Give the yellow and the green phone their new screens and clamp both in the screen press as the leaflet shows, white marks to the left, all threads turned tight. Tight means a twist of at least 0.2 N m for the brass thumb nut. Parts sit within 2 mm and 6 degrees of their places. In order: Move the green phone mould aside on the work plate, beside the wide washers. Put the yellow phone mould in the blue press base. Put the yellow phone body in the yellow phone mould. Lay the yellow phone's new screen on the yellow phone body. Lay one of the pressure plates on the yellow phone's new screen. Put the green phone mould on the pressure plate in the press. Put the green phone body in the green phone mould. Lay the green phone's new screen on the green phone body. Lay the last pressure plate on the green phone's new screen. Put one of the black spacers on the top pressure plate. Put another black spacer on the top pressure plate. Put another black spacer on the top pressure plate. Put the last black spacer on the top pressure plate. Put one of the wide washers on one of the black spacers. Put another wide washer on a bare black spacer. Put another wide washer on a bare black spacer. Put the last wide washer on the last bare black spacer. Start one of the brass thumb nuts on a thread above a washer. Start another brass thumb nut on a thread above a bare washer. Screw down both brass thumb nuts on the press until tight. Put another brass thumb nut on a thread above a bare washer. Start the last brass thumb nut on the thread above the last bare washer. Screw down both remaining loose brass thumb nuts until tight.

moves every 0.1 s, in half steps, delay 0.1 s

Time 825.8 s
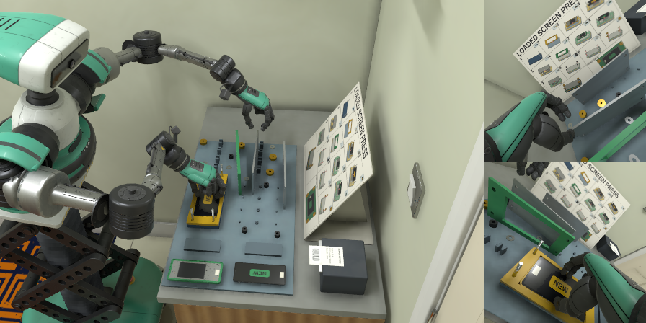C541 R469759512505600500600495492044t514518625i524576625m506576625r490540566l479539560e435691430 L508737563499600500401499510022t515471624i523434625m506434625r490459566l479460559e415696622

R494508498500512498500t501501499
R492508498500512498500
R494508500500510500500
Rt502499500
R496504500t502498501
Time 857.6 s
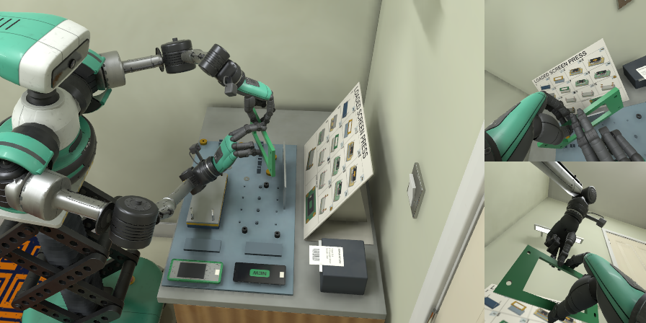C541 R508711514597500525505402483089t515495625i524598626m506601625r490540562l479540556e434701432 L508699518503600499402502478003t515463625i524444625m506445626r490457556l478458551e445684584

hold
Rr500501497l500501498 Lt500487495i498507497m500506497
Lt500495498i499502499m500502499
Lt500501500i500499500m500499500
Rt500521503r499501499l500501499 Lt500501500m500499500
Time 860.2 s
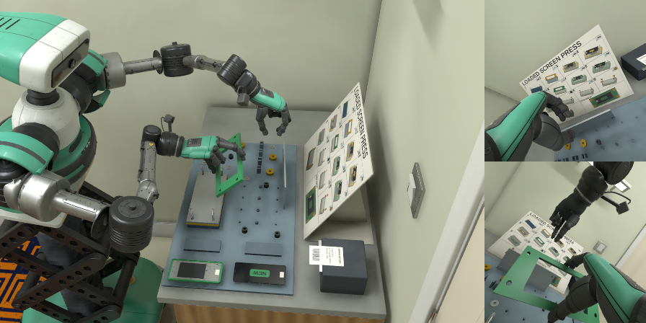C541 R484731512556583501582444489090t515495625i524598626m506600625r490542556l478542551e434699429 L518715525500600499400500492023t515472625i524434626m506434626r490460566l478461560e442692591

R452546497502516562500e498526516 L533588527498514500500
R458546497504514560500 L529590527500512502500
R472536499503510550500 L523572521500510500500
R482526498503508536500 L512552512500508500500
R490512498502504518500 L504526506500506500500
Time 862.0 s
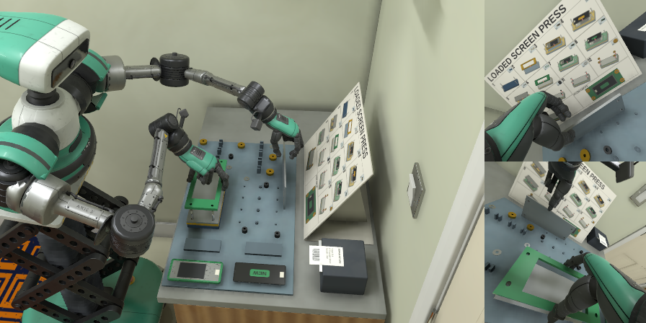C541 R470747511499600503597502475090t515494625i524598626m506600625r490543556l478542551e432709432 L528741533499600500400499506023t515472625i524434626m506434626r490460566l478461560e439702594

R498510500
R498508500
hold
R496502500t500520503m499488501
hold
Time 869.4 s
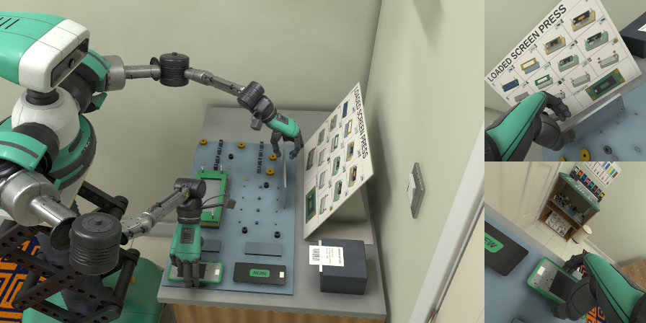C541 R465765447500600501490501400063t515508624i524586625m506586625r490540566l479539559e422687405 L528741533499600500400499506023t515472625i524434626m506434626r490460566l478461560e439702594

Rt500505500i500498500m500498500r500500499
Rt500510500i500496500m500496499r500500497l500500498
Rt501513500i499494500m500495499
R498498500r500500497l500500497
R498488502500498500500t501512499i499493500m500493499r500500497
R496472506500492500500r500500497l501501498
R497450520500478500500i500493500r500500497l501501498
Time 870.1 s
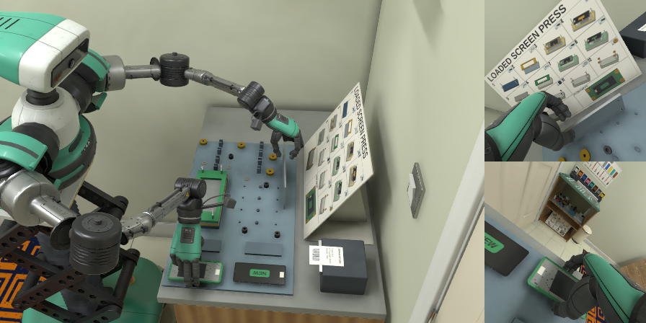C541 R465764447500600501491501400061t515510625i523585625m506585625r490540562l479540556e422686405 L528741533499600500400499506023t515472625i524434626m506434626r490460566l478461560e439702594

R499432538500462500500r500500497l500501498e508464514
R502434562500450500500e517462526
R502444582500444500500r500501497l500500498e525466541
R505458594500440500500
R505466598500440500500l500501498
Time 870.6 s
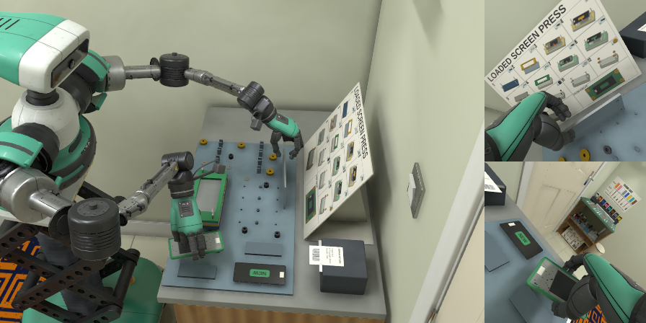C541 R466748462500600501532501405061t515510624i524585625m507585625r490541558l479541553e425676411 L528741533499600500400499506023t515472625i524434626m506434626r490460566l478461560e439701594

R503476598500440500500
R505480600500440500500r499501499e525488553
R503486602500440500500e523488553
R503490604502440500500e519494548
R505496602502438500500e517502544
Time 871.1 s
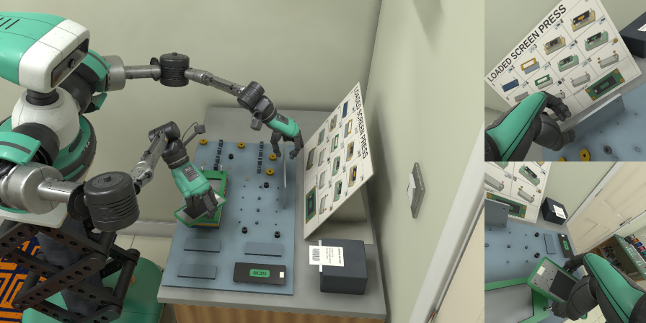C541 R468742486499600500574501433060t515510624i524585625m507585625r490542556l478542551e430672422 L528741533499600500400499506023t515472625i524434626m506434626r490460566l478461560e439702594

R505502598502438500500e515504540
R502516582502440500500e513516530
R502524566502444500500e508518516
R501538540502462500500e506522506
R498548516502480498500e506530502
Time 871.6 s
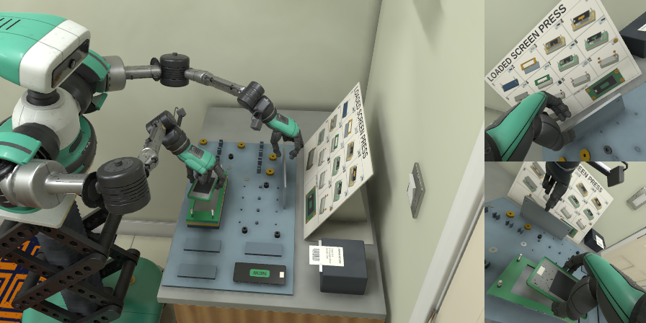C541 R469745510498600499599502486060t515510624i524585625m507585625r490542556l478542551e434673432 L528741533499600499400499506023t515472625i524434626m506434626r490460566l478461560e439702594

R498546502e504528498
R496534500502498500500
R498516500
R496508500
hold
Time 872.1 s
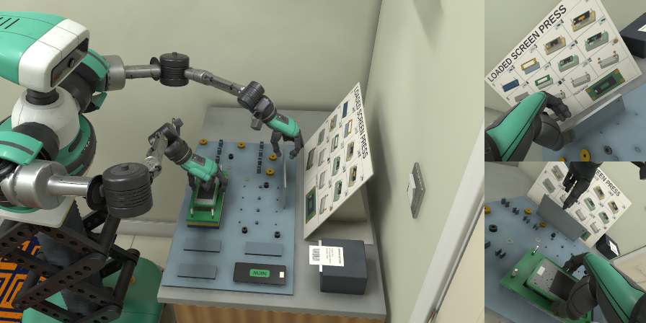C541 R469754512499600500600501491060t515510624i524585625m507585625r490542556l478542551e435677432 L528741533499600500400499506023t515472625i524434626m506434626r490460566l478461560e439701594

hold
hold
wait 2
R498504498502500500500
R500508498504502500500
R500510498504502500500
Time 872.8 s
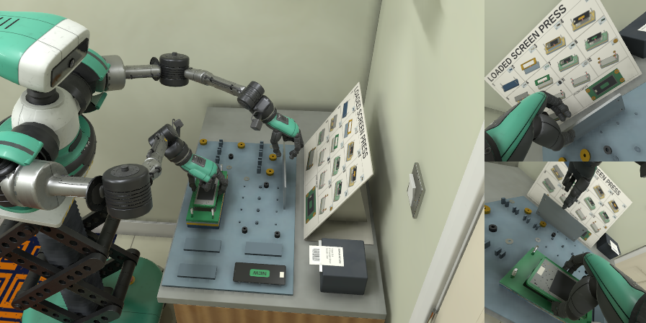C541 R469754511499600501600502491060t515510624i524585625m507585625r490542556l478542551e435677432 L528741533499600499400499506023t515472625i524434626m506434626r490460566l478461560e439701594

R500510500
R498506500
hold
hold
Rt500506500i500497500m500497500
Rt500501500i500499500m500499500
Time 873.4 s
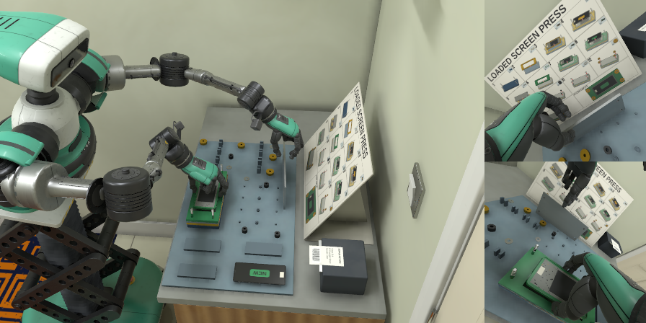C541 R469756511499600503600502490061t515509624i524585625m507585625r490542556l478542551e435679431 L528741533499600500400499506023t515472625i524434626m506434626r490460566l478461560e439701594

Rt500499500i500501500m500501500
Rt500499500i500502500m500502500
Rt500498500i500503500m500503500
Rt500498500i500503500m500503500
R496498500t500495500i500504500m500504500r500499504l500498502
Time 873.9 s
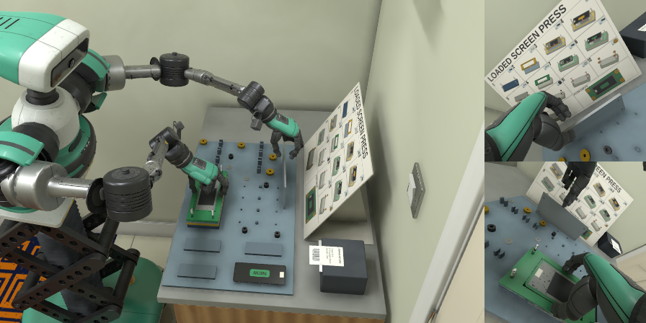C541 R470756511499600503600502490066t515507624i524587625m507588625r490542556l478542551e435679431 L528741533499600500400499506023t515472625i524434626m506434626r490460566l478461560e439701594

R496494500t500496500l500499503
R498492500r501498504l501498506
R498492500r500499505
Rl500500503
R496498500r500501503l500500502
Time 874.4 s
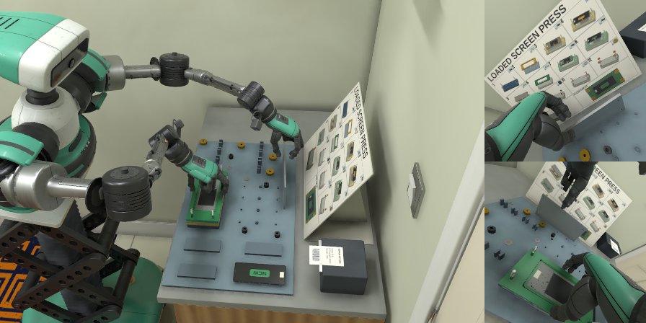C541 R469754511499600503600502490074t515503624i524591625m507591625r490540563l479539557e435678431 L528741533499600500400499506023t515472625i524434626m506434626r490460566l478461560e439701594

Rr500500502l500500502
Rr500500502
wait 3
R500488494500506500500t500501500 L490488510500506500500
R506476486500516500500t500505500i499498500m499497500 L481476523500512498500
R517464464500534500500t500503500i500498500m500498500 L465470545498520498500
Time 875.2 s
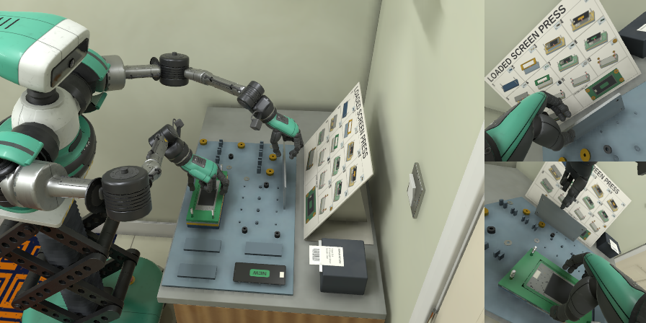C541 R470753511499600503599502489074t515503624i524591625m507591625r490540566l478539559e434677431 L528740533498600500400498507023t515472625i524434626m506434626r490460566l478461560e439701595

R530462441498550500500i500499500m500499500e496488490 L456476557498526500500
R540468425498556500500t500506500i500496500m500497500r500500499l501500499e494490486 L459490555500524500500e471494543
R546480417498556500500t500501500i500499500m500499500r500501500l501500500e494498482 L471502541500518502500e481496527
R548490411500554500500t500506500i500497500m500497500r500500499l500500499e496506484 L485504520498510502500
R550496409498554500500t500498500i500499500m500499500r500500501l500500501e496512482
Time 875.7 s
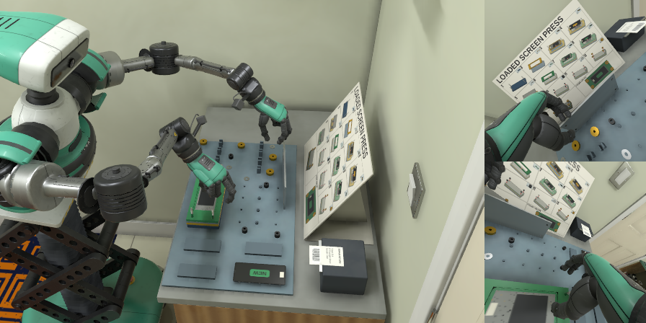C541 R479744495500600503586502449064t515509624i524587625m506587625r490540565l479539559e433674426 L519735545500600499403500526023t515472625i524434626m506434626r490460566l478461560e430699609

R550498409498552500500e498514488
R546504411498552500500e500516494
R546508411498550500500i500501500e504518502
R548512411500550500500
R546520413500552500500 L496502500
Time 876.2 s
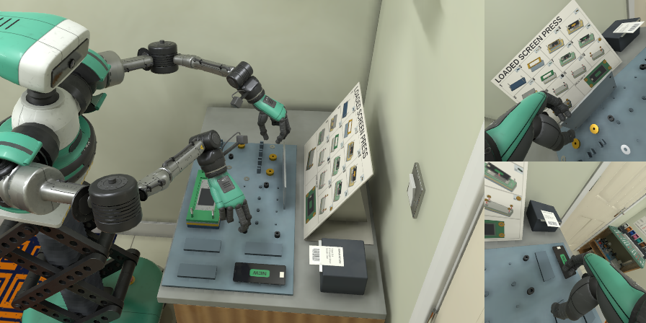C541 R492744471500600502552502415065t515507624i524586625m506586625r490540566l479539560e431676421 L519736546499600498404499527023t515472625i524434626m506434626r490460566l478461560e429699610

R544526415498554500500
R542536419498554500500
R536546429500552500500
R523548447500544500500
R511542470498532500500
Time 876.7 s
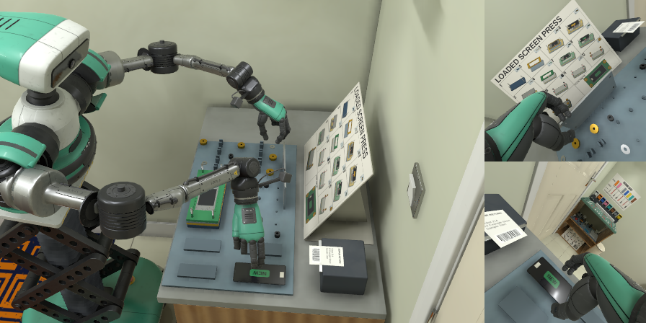C541 R506754448499600502501502400065t515507624i524587625m506586625r490540566l479539560e434686426 L519736546499600499404499527023t515472625i524434626m506434626r490460566l478461560e429699610

R502526488498516498500
hold
hold
R494500500500500500500
hold
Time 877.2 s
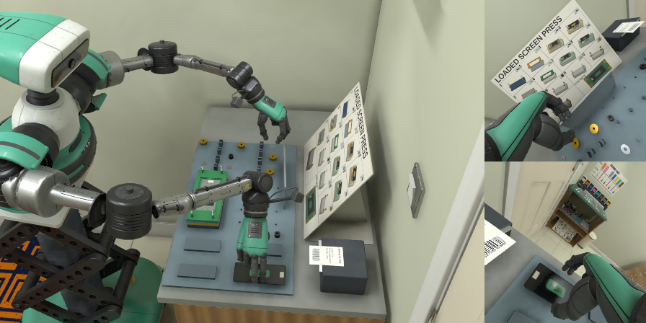C541 R507758445500600501491501400065t515507624i524587625m506586625r490540566l479539560e434688428 L519736546499600498404499527023t515472625i524434626m506434626r490460566l478461560e429699610

hold
hold
hold
R496504500496500500500
R498510500494500500500
R496520500e509516536
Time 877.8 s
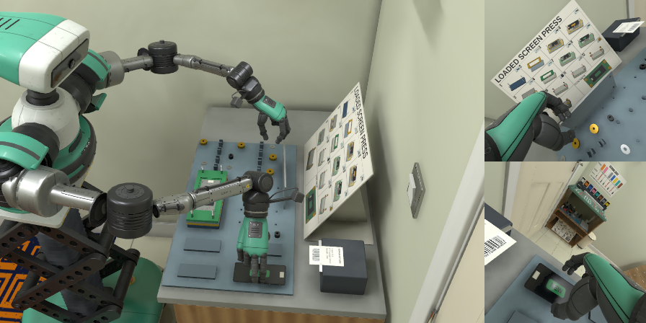C541 R507759445500600500490500400065t515507624i524587625m506586625r490540566l479539560e435689429 L519736546499600499404499527023t515472625i524434626m506434626r490460566l478461560e429699610

R496526500502500500500
R496524500
R494524500
R494518500
R494512500
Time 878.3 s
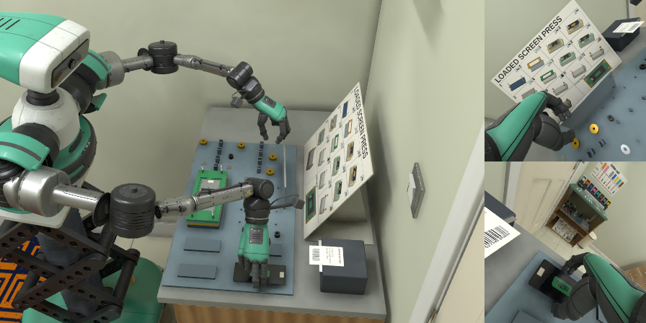C541 R507765445500600500490500400065t515507624i524587625m506586625r490540566l479539560e435691431 L519736546499600499404499527023t515472625i524434626m506434626r490460566l478461560e429699610

hold
hold
R494502498t500505500i500495500m500495500
R494502498502500500500
hold
Rt500505500i500495500m500495500
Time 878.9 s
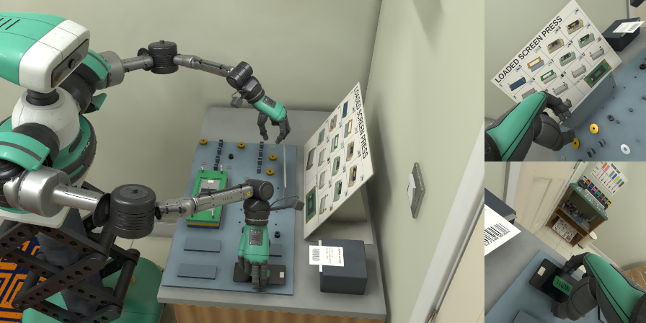C541 R507766445500600500490500400060t515509624i524584625m506585625r490540566l479539560e435692431 L519736546499600498404499527023t515472625i524434626m506434626r490460566l478461560e429699610

Rt500499500i500499500m500495500
hold
R494502502500500500500i500501500m500495500
Rm500495500
Rm500498500
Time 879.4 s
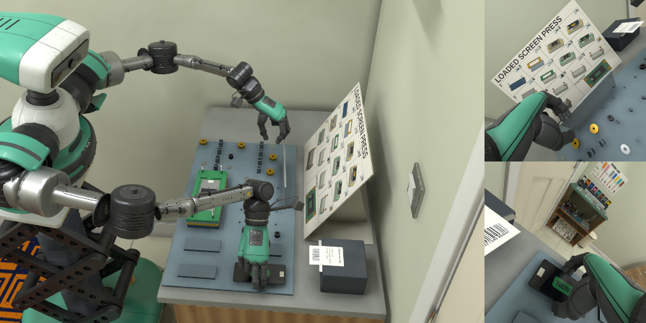C541 R507766445499600500490500400059t515509624i524583626m507583625r490540566l479539560e435692431 L519736546499600499404499527023t515472625i524434626m506434626r490460566l478461560e429699610

Rt500505500i500498500r500500499l500500499
R494490504500496500500t500507500i499497500m500497499r500500497l500500497
R490474510500488500500
R481454529500470498500i500496500m500496500r500500497
R467444551500454500500m500496500r500500497l501501498
R454446571500446500500l501501498e494460484
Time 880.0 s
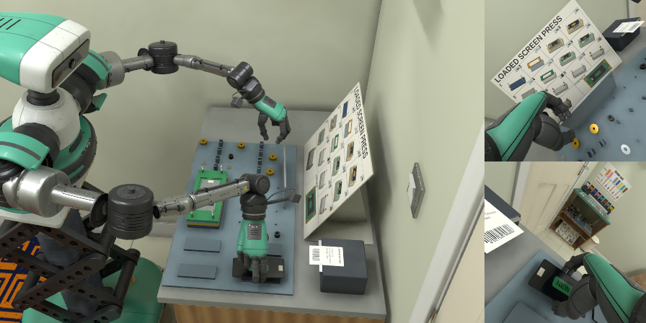C541 R506761448500600500501500400057t515511624i523582626m507582625r490540563l478539557e434688428 L519736546499600498404499527023t515472625i524434626m506434626r490460566l478461560e429699610

R448454585500444502500i500497500r500501498l500501498e496464496
R446462591500444502500e500472506
R445466596502446502500
R442472594502448502500r500501498l500500499
R444474594500446502500
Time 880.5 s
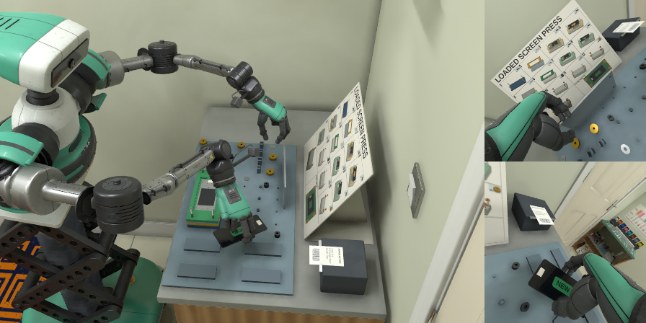C541 R493748470500600500550500413057t515510625i524582626m507582626r490541560l478541555e432677423 L519736546499600498404499527023t515472625i524434626m506434626r490460566l478461560e429699610

R445478596500446502500e507486524
R443480598500446502500e507484526
R441486596500444502500e509494530
R443492596502442502500e509500528
R448506587502440502500e509506524
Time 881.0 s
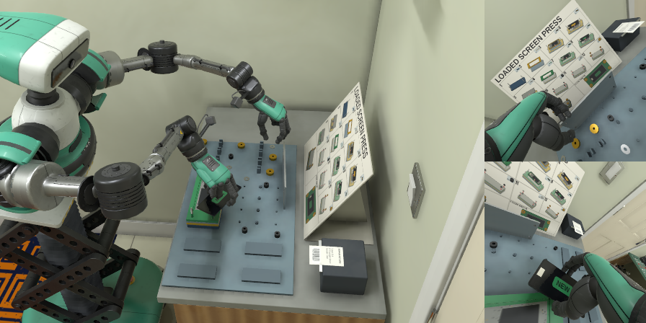C541 R477742498499600499588501453057t515510625i524582626m507582626r490542559l478541554e433672430 L519736546499600498404499527023t515472625i524434626m506434626r490460566l478461560e429699610

R456522575502442500500e506510516
R469540549502456500500
R483550522502476500500
R492550506502490500500
R498536500
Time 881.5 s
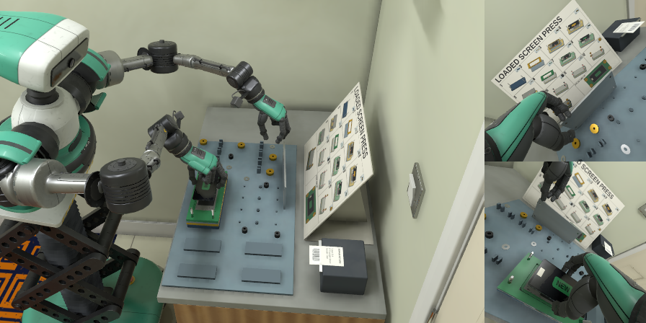C541 R469749512499600499599501489057t515510625i524582626m507582626r490542559l478541554e435675433 L519736546499600498404499527023t515472625i524434626m506434626r490460566l478461560e429699610

R500520498500500500500
hold
hold
hold
hold
hold
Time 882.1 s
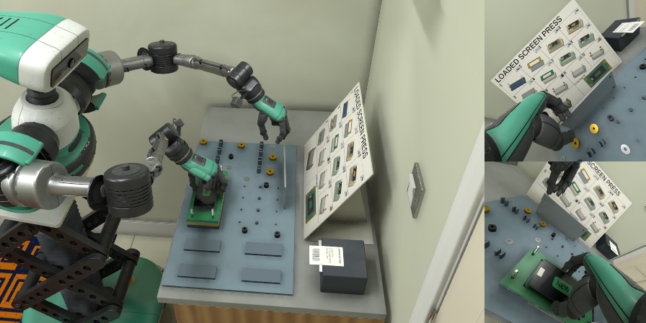C541 R469754512499600500600501490057t515510625i524582626m507582626r490542559l478541554e435678433 L519736546499600498404499527023t515472625i524434626m506434626r490460566l478461560e429699610

hold
R498504500502500498500
R498508498502502496500
R498510498502502498500
R498508500502500502500
R498506500
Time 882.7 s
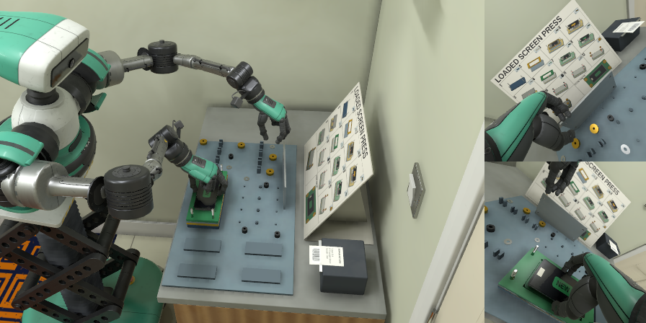C541 R470755512500600501599500490057t515510625i524582626m507582626r490542559l478541554e435678433 L519736546499600498404499527023t515472625i524434626m506434626r490460566l478461560e429699610

hold
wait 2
Rt500503500i500499500m500498500
Rt500501500i500499500m500499500
R498502500500500502500t500499500i500501500m500501500
Rt500498500i500502500m500502500
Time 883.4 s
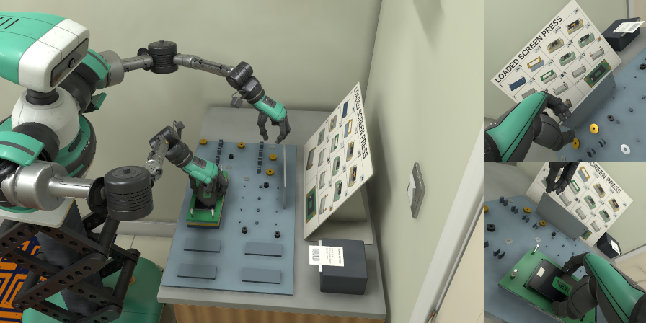C541 R470756512499600501599501490058t515509625i524582626m507582626r490542559l478541554e435679432 L519736546499600498404499527023t515472625i524434626m506434626r490460566l478461560e429699610

Rt500498500i500503500m500503500
R496500500500500498500t500497500i500503500m500504500
R496496500i500504500m500505500
R498494500m500504500r500500502l500500501
R498492500m500502500r500499504l500500502
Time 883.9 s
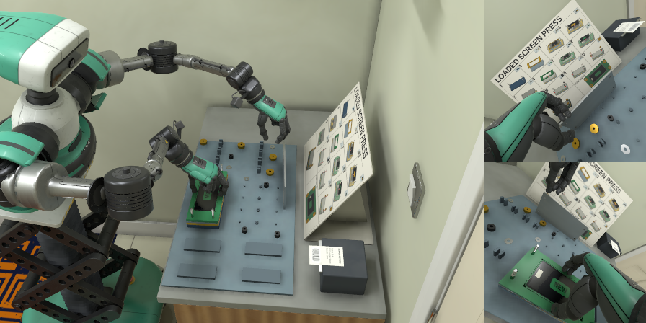C541 R470755512499600501599501490065t515506625i524586626m507586626r490542559l478541554e435679432 L519736546499600498404499527023t515472625i524434626m506434626r490460566l478461560e429699610

R498492500r500499505
Rr500499505l500500502
Rr500500502
R496500500r500500502l500500502
hold
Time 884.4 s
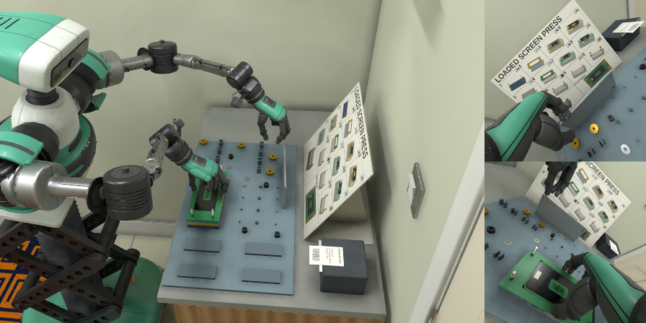C541 R470754512499600501599501490068t515506625i524587626m507588626r490540566l478540558e435678432 L519736546499600498404499527023t515472625i524434626m506434626r490460566l478461560e429699610

hold
Rl501498502
hold
Rl501499501
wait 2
R498488492498498494500e498490494 L506502488500494500500t500497499i500502499m500502499
R499472480498494486500 L517506472500486500500t500492498i500504499m500505498r500500499l500500499
R505454454499488474500 L529512451502478500500t500498499i500501500m500502499r499500500
R508444428499486464500 L536518441502474498500t500494499i500502500m500503499r500500499
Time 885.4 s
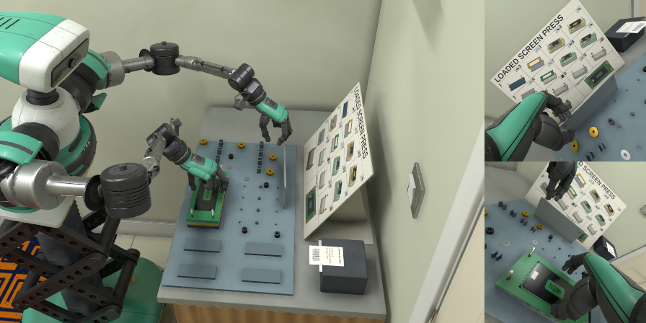C541 R470751510504600500600496492068t515506625i524587626m507588626r490540566l479539559e434675430 L521736543499600498403499523018t515469624i524436625m506436625r490460566l478461560e431700607

R510442412499484460500e449470403 L531520447500478498500t501491498i499504499m500504499r500500497l501500497
R510444408499482460500e437482398 L519518463500482498500t501487496i499506498m500506498
R510446408501482460500e423498392 L508512484t499504501i500500501m500499501r500500501l500500501
R510452410503484460500e413514394 Lr500500502l500500502
R508460426503486464500e418520414 Lt499510503
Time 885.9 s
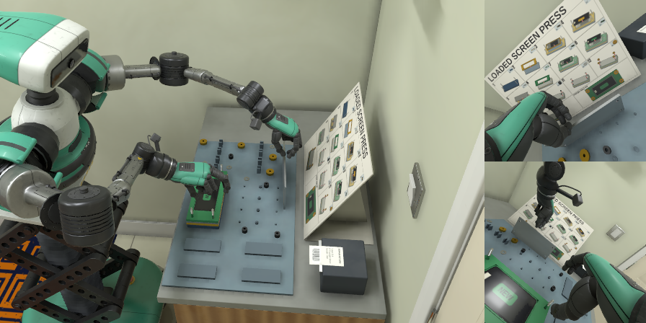C541 R475735488538592504592462507068t515506625i524587626m507588626r490540566l479539559e419669405 L528741532499600499400499505002t516459621i523441624m506441623r490460563l479461557e439701594

R503476448503488472500e438524444 L496500500500500500500r500500501l500500501
R501490474502492484500
hold
hold
hold
